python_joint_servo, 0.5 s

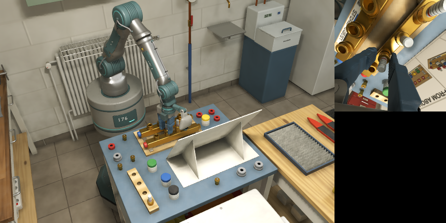R joints -17 29 117 -1 35 83, 488 136 952, 0 -1 -100, 91 42 -1, 34. Torso joints 226. Base. Camera 1512 -313 1973, -72 31 -63, 43 90 -5
arm.servo_j([-0.295, 0.505, 2.035, -0.019, 0.605, 1.452])
arm.gripper.move(0.034)
torso.move(0.226)
base.move(0.000, 0.000, 0.000)

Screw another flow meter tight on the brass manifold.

arm.servo_j([-0.322, 0.487, 2.072, -0.014, 0.583, 0.300])
